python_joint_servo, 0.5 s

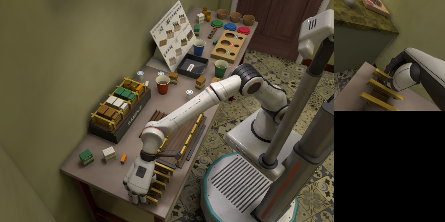R joints -74 37 78 24 48 -76, 159 721 53, 0 -1 -100, -42 91 -1, 9, tips 21 51 176, 34 81 178, 9 81 178, -14 58 94, -30 56 85. Torso joints 461. Base. Camera -296 1007 1188, 50 -44 -75, -64 -77 1
arm.servo_j([-1.292, 0.650, 1.369, 0.424, 0.829, -1.333])
arm.gripper.move(0.009)
arm.move_thumb(0.021, 0.051, 0.176)
arm.move_index(0.034, 0.081, 0.178)
arm.move_middle(0.009, 0.081, 0.178)
arm.move_ring(-0.014, 0.058, 0.094)
arm.move_little(-0.030, 0.056, 0.085)
torso.move(0.461)
base.move(0.000, 0.000, 0.000)

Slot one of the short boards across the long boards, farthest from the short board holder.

arm.gripper.move(0.000)
arm.move_thumb(0.024, 0.076, 0.167)
arm.move_index(0.032, 0.070, 0.174)
arm.move_middle(0.008, 0.068, 0.172)
arm.move_ring(-0.015, 0.058, 0.090)
arm.move_little(-0.030, 0.056, 0.081)
